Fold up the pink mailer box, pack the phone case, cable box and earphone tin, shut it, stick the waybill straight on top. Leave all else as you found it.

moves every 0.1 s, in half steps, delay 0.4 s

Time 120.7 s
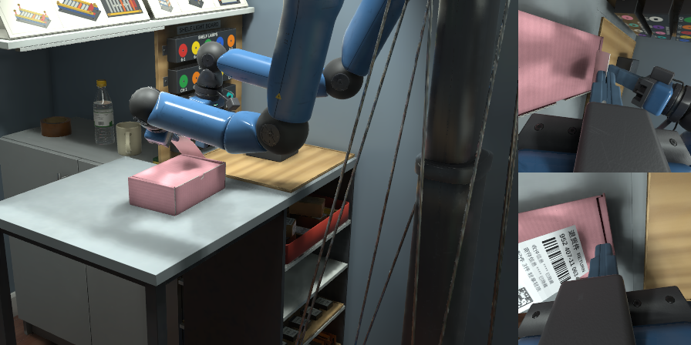C519 R461627668488599507550500587000e546576646 L450616644512553584527417549000e512584554

hold
hold
R500502500
hold
hold
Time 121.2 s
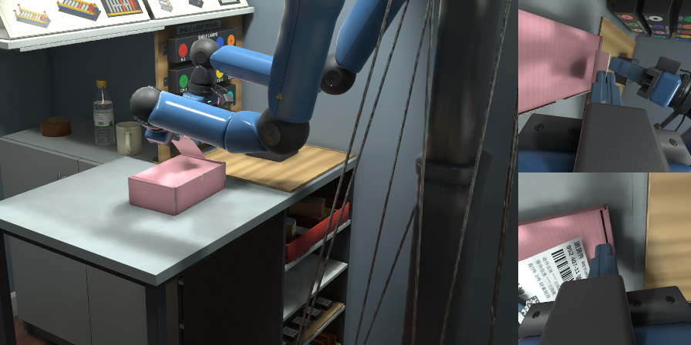C519 R461627668488599507550500587000e546576646 L451615644512553584527417549000e512584554

hold
L499516494499500503500
L496534489
L493538483
R497502495 L491536480
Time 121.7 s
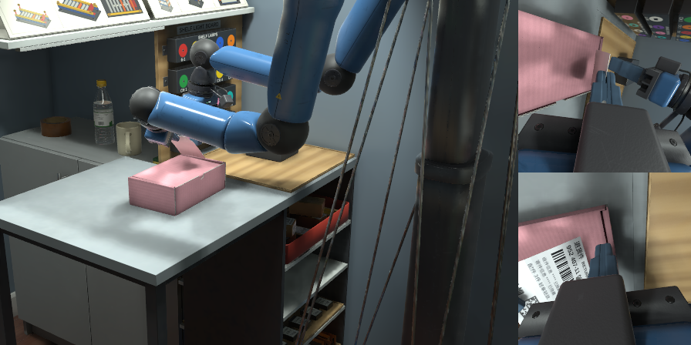C519 R461627668488599507550500587000e546576646 L451615644512553584527417549000e512584554

R485508474 L491536480
R474516450 L490536483
R468518440 L492536486
R468520440500498500500 L494534490
R468520440 L497526495
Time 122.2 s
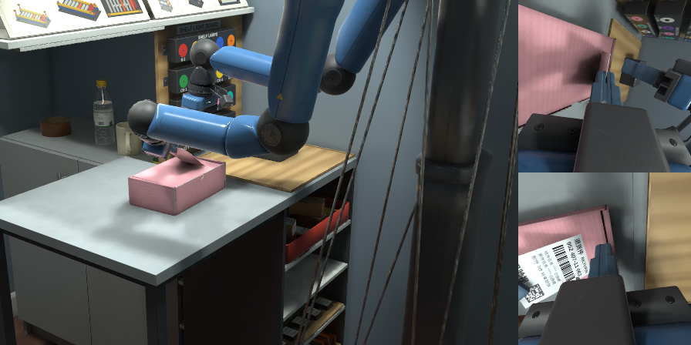C519 R460628667488599507550500587000e545576645 L449624640512553584528417549000e512584553

R471518445 L499516498
R483510466 L500506500
R496502489
hold
hold
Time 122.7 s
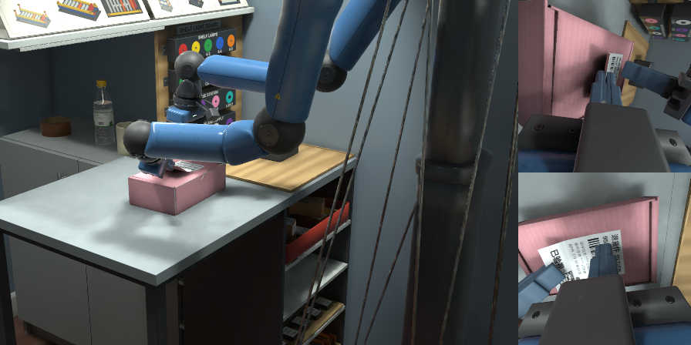C519 R451633650488599507549500587000e538573640 L447633637512553584528417549000e511584554

hold
hold
hold
R500498500
hold
